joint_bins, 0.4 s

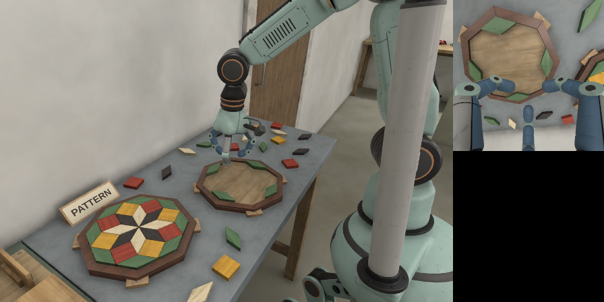R joints -34 5 118 -8 49 -27, 317 209 117, 1 -1 -100, 41 91 0, 48, tips 0 -32 132, 28 16 132, -28 16 132. Torso joints 216. Base. Camera -164 699 525, 62 -61 -49, -69 -72 3

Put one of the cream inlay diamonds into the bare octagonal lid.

71 144 129 117 118 194 87 128 128 128 128 128 128 128 128 128 128 128 128 128
